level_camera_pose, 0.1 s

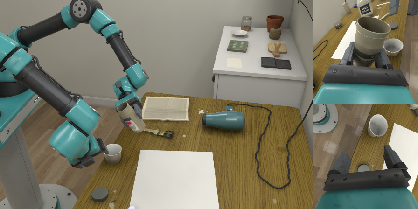R -232 647 780, 12 79 60, 89 -35 28, 87. L -112 625 969, 22 20 -96, -87 48 -10, 51. Camera 758, -1 51 86, 100 3 0
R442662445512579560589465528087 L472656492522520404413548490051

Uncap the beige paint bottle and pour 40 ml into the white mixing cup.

R441660448523570568595469500089 L472656489532517407420558483044
